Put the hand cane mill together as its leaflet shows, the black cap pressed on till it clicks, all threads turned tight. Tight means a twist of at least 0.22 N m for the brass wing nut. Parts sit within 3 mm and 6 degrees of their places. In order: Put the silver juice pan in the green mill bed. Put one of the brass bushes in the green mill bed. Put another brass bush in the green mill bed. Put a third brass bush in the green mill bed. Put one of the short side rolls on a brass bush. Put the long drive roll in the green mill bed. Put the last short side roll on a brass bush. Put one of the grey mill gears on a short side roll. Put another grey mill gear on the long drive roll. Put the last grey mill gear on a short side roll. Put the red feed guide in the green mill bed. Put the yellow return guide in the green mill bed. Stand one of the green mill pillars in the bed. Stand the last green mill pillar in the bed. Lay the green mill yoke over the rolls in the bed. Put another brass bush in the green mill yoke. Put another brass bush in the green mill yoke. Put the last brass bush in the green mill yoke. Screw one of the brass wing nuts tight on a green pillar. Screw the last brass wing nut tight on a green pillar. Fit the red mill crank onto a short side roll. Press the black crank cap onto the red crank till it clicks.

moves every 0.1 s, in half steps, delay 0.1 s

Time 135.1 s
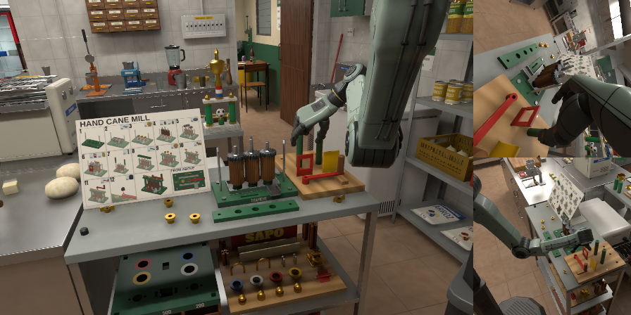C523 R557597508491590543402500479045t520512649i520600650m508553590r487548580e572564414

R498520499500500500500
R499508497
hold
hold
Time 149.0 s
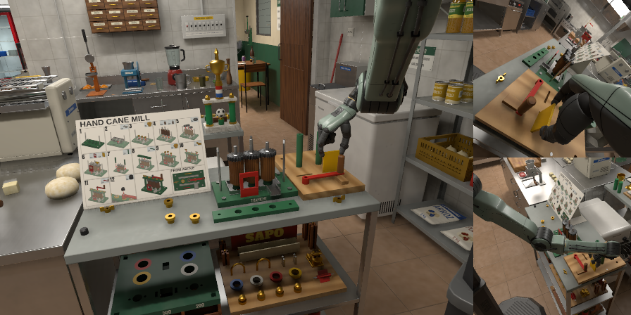C523 R581608514498600505402500480034t519519648i519593650m508552582r487549573e585541441

R496448500m500500496r500501497
R486434504
R456444512m500501497r500501497
R427464518
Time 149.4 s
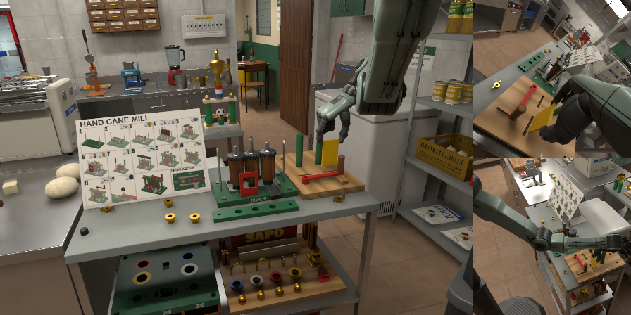C523 R579596515499600506402500480034t519519648i519593650m508552577r487550570e584542441

R408488516
R401502508m500501499r500501499
R398508497500500500500
R399508491
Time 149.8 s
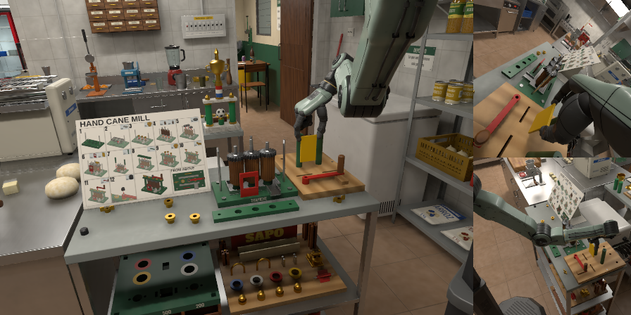C523 R558594518499600505402500480034t519519648i519593650m508554576r487551568e575543442

R400510486
R402508485
R402508483
R401508480
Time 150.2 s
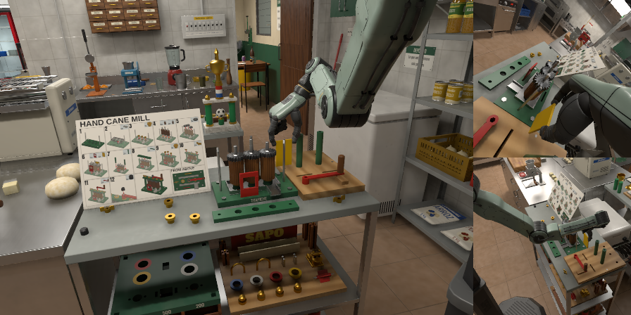C523 R536596515499600505402501480035t519519648i519593650m508554575r487551567e564548438

R402510478
R407508481
R419508481
R431510483
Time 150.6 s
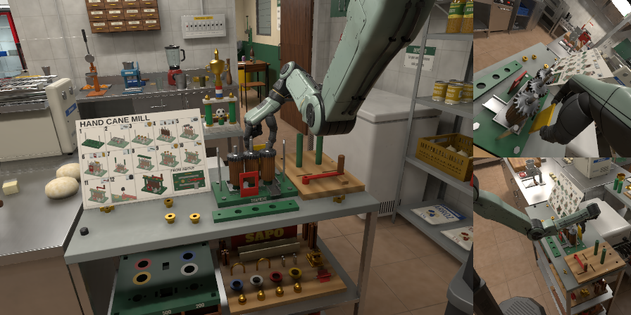C523 R514598510499600505402501480035t519519648i519593650m508554575r487551567e555551434

R457514491
R480516495
R494514499
R500512500
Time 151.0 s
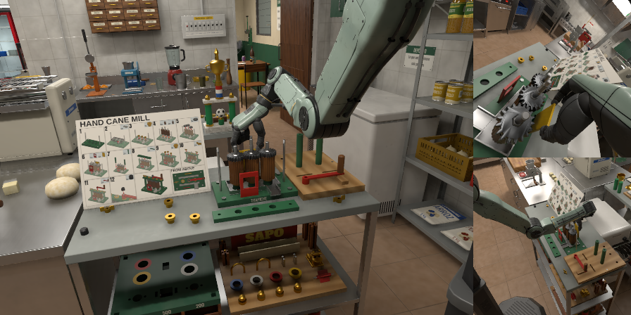C523 R506602508499600505402500480035t519519648i519593650m508554575r487551567e550552432

hold
hold
hold
hold
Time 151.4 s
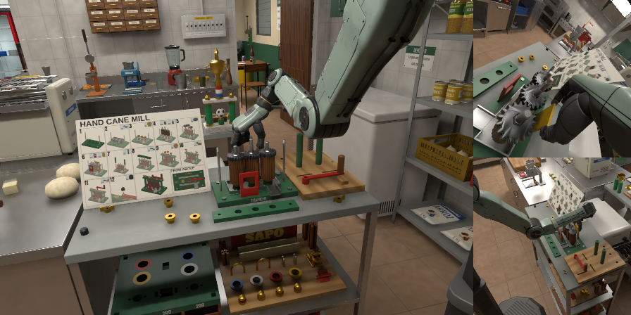C523 R506603508499600505402500480035t519519648i519593650m508554575r487551567e550552432

hold
hold
hold
R500500500500498500500
R501502498497498501500
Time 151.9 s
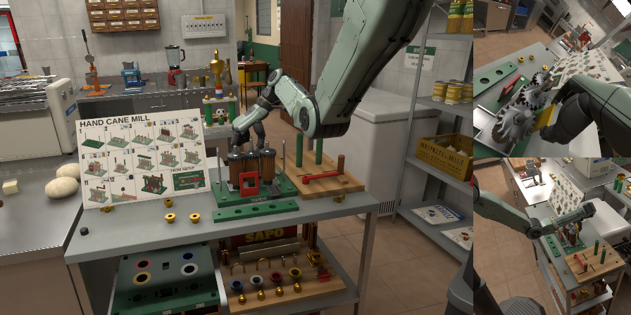C523 R506603508499600505402500480035t519519648i519593650m508554575r487551567e550552432

R501506498
R500508500
R500508500
R500508500
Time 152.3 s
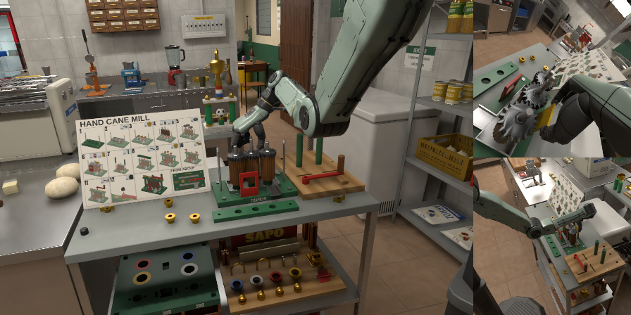C523 R506604508498600504402499479035t519519648i519593650m508554575r487551567e550552433

R500508500
R500508500
R500508500
R500508500
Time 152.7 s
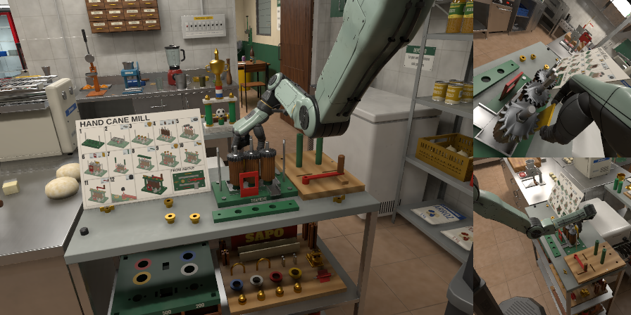C523 R506606508498600504402499479035t519519648i519593650m508554575r487551567e550552433

R500508500
R500508500
R501506498
hold
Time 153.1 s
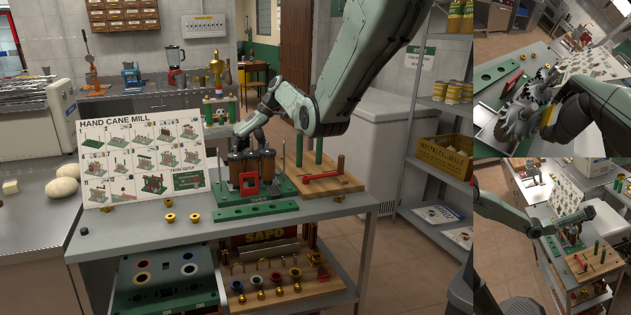C523 R506608508498600504402499479035t519519648i519593650m508554575r487551567e550552433

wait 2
Rt500509499i501491499
Rt500499500i500499500
Ri500501500
Rt500499500
Ri500501500
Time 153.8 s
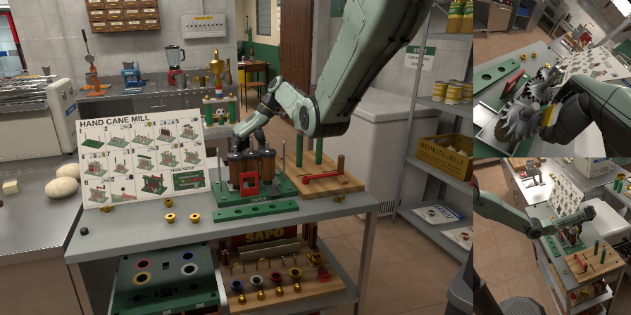C523 R506609508498600504402499479037t519518649i519595650m508554575r487551567e551552433

Rt500499500i500501500
Rt500495500i500505500m500500501r500500501
Rt500494500m500499506r500498506
Rt500496500m500499507
Rt500499500m500500507r500499506
R498492499i501500500m500500507r500499506
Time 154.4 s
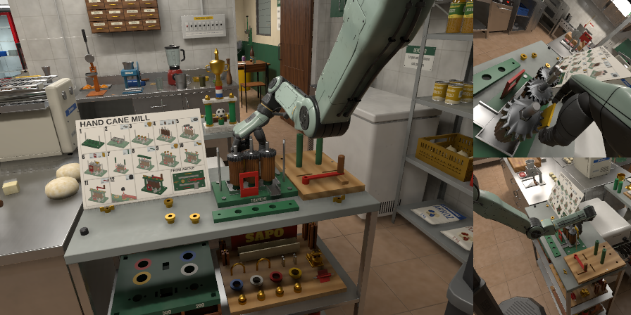C523 R506609508498600504402499479044t519513649i519599650m508553580r487550572e551552433

R498480499m500500506r500499506
R500474500m500499505
R500474500
R500482500r500500501
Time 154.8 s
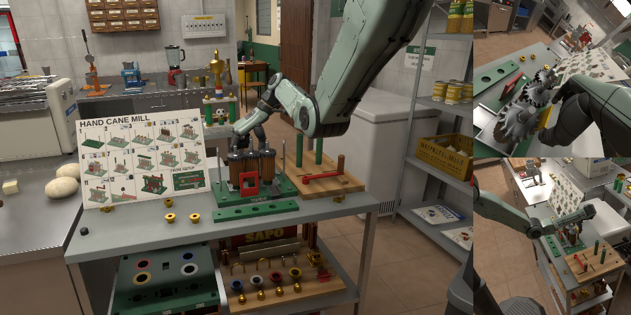C523 R506605508498600504402499479044t519513649i520599650m508553588r487548579e550552433

R499492502m500500501
hold
R500500500
hold
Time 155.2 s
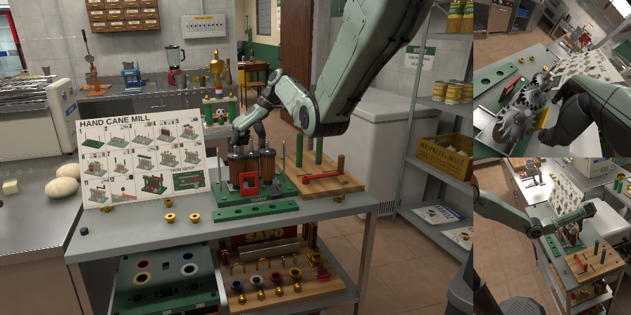C523 R506603508498600504402499479044t519513649i520599650m508552589r487548580e550552433

Rt500499500i500501500m500500501
Rt500494501i502508501m499501513
Rt500485501i506517501m498511537
Rt501482500i507519500m499545554
Rt501482498i507517498m501569545
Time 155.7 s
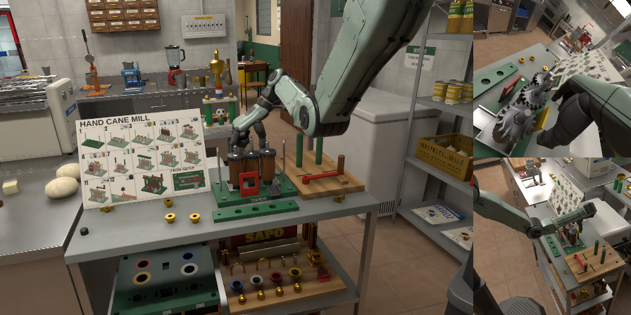C523 R506603508498600504402499479062t519503650i523612651m507556615r487548580e550552433

Rt500487498i506510498m502561523
Rm502531504
Rm501512500
hold
